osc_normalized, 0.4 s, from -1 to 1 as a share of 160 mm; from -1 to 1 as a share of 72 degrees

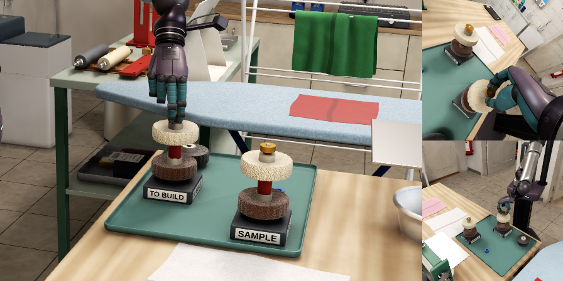R 506 27 178, 0 0 -100, -3 -100 0, 20, tips 14 26 124, 23 61 125, 6 60 125, -10 43 56, -22 41 51. Camera 435 -1295 587, 10 94 -33, 99 -9 5

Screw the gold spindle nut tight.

[0.006, -0.003, -0.001, 0.001, -0.002, 0.247, 0.46, -0.020, -0.110, 0.019, 0.004, 0.069, 0.016, 0.003, 0.070, 0.019, 0.000, 0.000, 0.000, 0.000, 0.000, 0.000]
